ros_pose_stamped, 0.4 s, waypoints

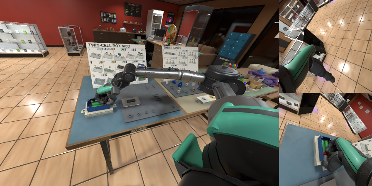R 492 -176 46, 5 3 -100, 77 64 6, 3, tips 17 34 105, 18 61 108, 6 43 74, -10 40 66, -22 40 59. L 476 360 298, 0 0 -100, -85 -53 0, 96, tips 15 12 123, 21 -106 124, 4 -106 125, -13 -107 122, -28 -104 102. Base. Head -40 30. Camera 133 -58 391, 58 -56 -59, -64 -76 9
right_pose: {position: {x: 0.4915, y: -0.1758, z: 0.0460}, orientation: {x: 0.424, y: 0.905, z: 0.025, w: 0.014}}
right_gripper: {position: 0.0032}
right_thumb: {thumb_x: 0.0175, thumb_y: 0.0339, thumb_z: 0.1054}
right_index: {index_x: 0.0180, index_y: 0.0611, index_z: 0.1080}
right_middle: {middle_x: 0.0064, middle_y: 0.0431, middle_z: 0.0743}
right_ring: {ring_x: -0.0097, ring_y: 0.0403, ring_z: 0.0662}
right_little: {little_x: -0.0215, little_y: 0.0396, little_z: 0.0593}
left_pose: {position: {x: 0.4763, y: 0.3597, z: 0.2977}, orientation: {x: -0.875, y: 0.485, z: -0.001, w: 0.000}}
left_gripper: {position: 0.0960}
left_thumb: {thumb_x: 0.0151, thumb_y: 0.0120, thumb_z: 0.1231}
left_index: {index_x: 0.0211, index_y: -0.1057, index_z: 0.1242}
left_middle: {middle_x: 0.0040, middle_y: -0.1062, middle_z: 0.1253}
left_ring: {ring_x: -0.0125, ring_y: -0.1069, ring_z: 0.1215}
left_little: {little_x: -0.0281, little_y: -0.1044, little_z: 0.1022}
base: {forward: 0.0000, left: 0.0000, turn_left: 0.000}
head: {pan: -0.704, tilt: 0.522}

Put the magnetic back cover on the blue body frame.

right_pose: {position: {x: 0.4897, y: -0.1880, z: 0.0526}, orientation: {x: 0.463, y: 0.886, z: 0.022, w: 0.014}}
right_gripper: {position: 0.0147}
right_thumb: {thumb_x: 0.0173, thumb_y: 0.0245, thumb_z: 0.1092}
right_index: {index_x: 0.0170, index_y: 0.0667, index_z: 0.1080}
right_middle: {middle_x: 0.0063, middle_y: 0.0437, middle_z: 0.0737}
right_ring: {ring_x: -0.0098, ring_y: 0.0404, ring_z: 0.0655}
right_little: {little_x: -0.0214, little_y: 0.0396, little_z: 0.0587}
left_pose: {position: {x: 0.4770, y: 0.3594, z: 0.2976}, orientation: {x: -0.875, y: 0.484, z: -0.001, w: 0.000}}
base: {forward: 0.0001, left: 0.0000, turn_left: 0.000}
